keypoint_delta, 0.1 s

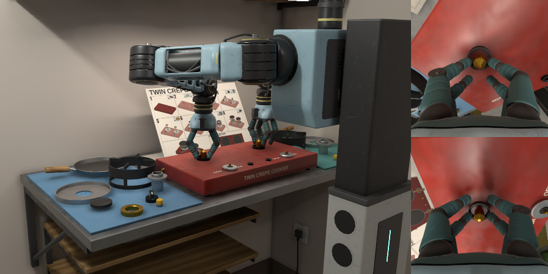R 211 377 1546, 0 100 0, 58 0 -81, 26, tips 19 -22 131, 19 21 131, -19 22 131, -19 -22 131. L -5 378 1367, 0 100 -1, 100 0 -6, 26, tips 19 21 131, 19 -21 131, -19 -21 131, -19 21 131. Base. Camera 464, 0 23 97, 100 -1 0

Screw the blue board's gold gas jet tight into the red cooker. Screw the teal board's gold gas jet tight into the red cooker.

R491500507479499477522499523t500500500i500500500m500501500r500500500 L511499503489501526513501473t500500500i500500500m500500500r500500500 B500500500
